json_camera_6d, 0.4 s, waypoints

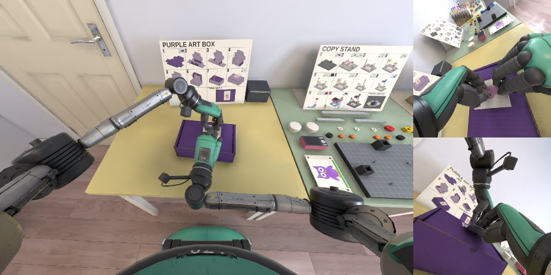R 3 2 523, 18 -27 95, 11 -95 -29, 0, tips 14 40 124, 20 51 125, 4 54 125, -12 46 120, -27 50 110. L 22 -33 571, 5 67 74, -98 16 -8, 8, tips 15 -36 124, 21 -59 125, 4 -58 125, -13 -59 121, -28 -61 109. Base. Head 0 45. Camera 1283, 0 -61 -79
{"right": {"position": [0.003, 0.002, 0.523], "rotation": [-0.977, -0.157, 0.145, 0.109, -0.950, -0.292], "gripper": 0.000, "thumb": [0.014, 0.040, 0.124], "index": [0.020, 0.051, 0.125], "middle": [0.004, 0.054, 0.125], "ring": [-0.012, 0.046, 0.120], "little": [-0.027, 0.050, 0.110]}, "left": {"position": [0.022, -0.033, 0.571], "rotation": [0.174, 0.728, -0.663, -0.983, 0.163, -0.078], "gripper": 0.008, "thumb": [0.015, -0.036, 0.124], "index": [0.021, -0.059, 0.125], "middle": [0.004, -0.058, 0.125], "ring": [-0.013, -0.059, 0.121], "little": [-0.028, -0.061, 0.109]}, "base": [0.000, 0.000, 0.000], "head": [0.001, 0.785]}

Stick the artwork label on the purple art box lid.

{"right": {"position": [0.004, 0.003, 0.524], "rotation": [-0.977, -0.158, 0.146, 0.110, -0.951, -0.290], "gripper": 0.010, "thumb": [0.014, 0.030, 0.124], "index": [0.020, 0.060, 0.125], "middle": [0.004, 0.061, 0.124], "ring": [-0.012, 0.059, 0.120], "little": [-0.027, 0.060, 0.110]}, "left": {"position": [0.022, -0.028, 0.576], "rotation": [0.173, 0.726, -0.666, -0.984, 0.161, -0.080], "gripper": 0.011, "thumb": [0.016, -0.034, 0.125], "index": [0.021, -0.059, 0.125], "middle": [0.004, -0.059, 0.125], "ring": [-0.013, -0.059, 0.121], "little": [-0.028, -0.061, 0.109]}, "base": [0.000, 0.000, 0.000], "head": [0.002, 0.785]}
